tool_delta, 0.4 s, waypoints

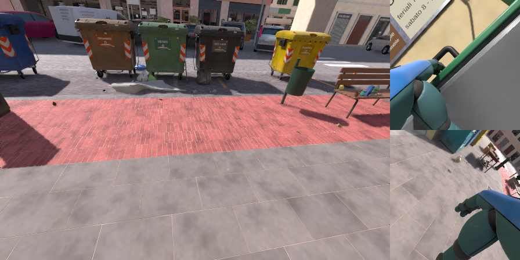R 1967 246 -638, 0 100 0, -98 0 -17, 96, tips 15 -12 123, 21 106 124, 4 106 125. L 2410 626 -1292, 13 63 -77, -11 78 62, 96, tips 15 36 106, 21 -130 107, 4 -130 109. Base. Camera 1512, 3 56 83, 100 -5 0

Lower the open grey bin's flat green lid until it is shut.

R499499500500500500500 L500504506500499500500t500500500i500500500m499491494 B500500500
